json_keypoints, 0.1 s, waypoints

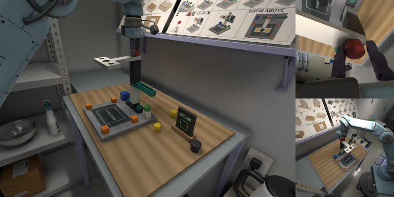R 617 -164 295, 0 0 -100, 99 -12 0, 35. Camera 43 -358 392, 87 19 -44, 24 -97 5
{"arm": {"points": [616.4, -164.1, 415.4, 589.3, -161.1, 295.3, 644.1, -167.6, 295.5]}}

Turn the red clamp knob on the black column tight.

{"arm": {"points": [618.1, -172.8, 415.7, 593.4, -183.8, 295.7, 643.5, -162.7, 295.7]}}
